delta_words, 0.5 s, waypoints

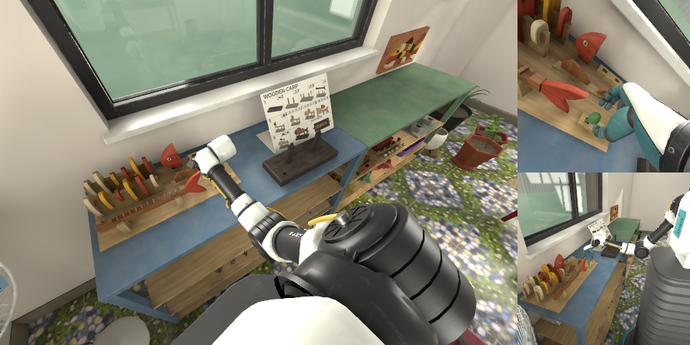R -185 637 558, 0 100 0, -55 0 84, 40, tips 15 19 125, 24 74 125, 6 74 125, -10 40 66, -22 39 59. Base. Head -43 49. Camera 740, 0 76 65, 100 0 0

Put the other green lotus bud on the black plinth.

R down 32 tipaway 0 close 18t500509500i500490500m500490500l500500499 B500500500
